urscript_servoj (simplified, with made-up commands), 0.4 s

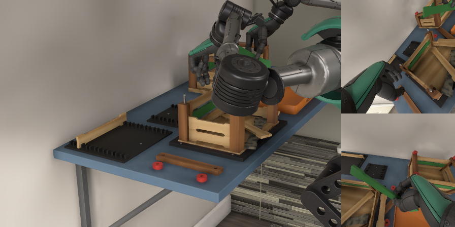R joints 58 84 -38 124 87 -66 62, 470 -243 184, -11 50 -86, 95 -19 -23, 2, tips 15 36 124, 25 53 126, 7 53 125, -10 42 56, -22 42 51. L joints 102 75 -72 140 77 -76 47, 414 164 217, 1 1 -100, -94 34 -1, 22, tips 15 -28 124, 23 -65 125, 6 -65 125, -10 -40 66, -21 -39 60. Torso joints 193. Base. Camera -284 1435 667, 51 -79 -35, -84 -54 -3
right: servoj([1.0109, 1.4631, -0.6556, 2.1617, 1.5202, -1.1578, 1.0895])
right: rq_move(249)
right: set_thumb([0.015, 0.036, 0.124])
right: set_index([0.025, 0.053, 0.126])
right: set_middle([0.007, 0.053, 0.125])
right: set_ring([-0.010, 0.042, 0.056])
right: set_little([-0.022, 0.042, 0.051])
left: servoj([1.7827, 1.3069, -1.2630, 2.4484, 1.3491, -1.3306, 0.8222])
left: rq_move(197)
left: set_thumb([0.015, -0.028, 0.124])
left: set_index([0.023, -0.065, 0.125])
left: set_middle([0.006, -0.065, 0.125])
left: set_ring([-0.010, -0.040, 0.066])
left: set_little([-0.021, -0.039, 0.060])
set_torso([0.193])
set_base([0.000, 0.000, 0.0000])

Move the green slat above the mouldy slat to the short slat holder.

right: servoj([1.2485, 0.9965, -0.8183, 1.9626, 1.1396, -1.4278, 1.0494])
right: rq_move(255)
right: set_thumb([0.017, 0.052, 0.119])
right: set_index([0.022, 0.044, 0.122])
right: set_middle([0.006, 0.046, 0.121])
left: servoj([1.7775, 1.3080, -1.2676, 2.4483, 1.3445, -1.3255, 0.8220])
left: set_thumb([0.015, -0.029, 0.124])
left: set_index([0.023, -0.066, 0.125])
set_torso([0.194])
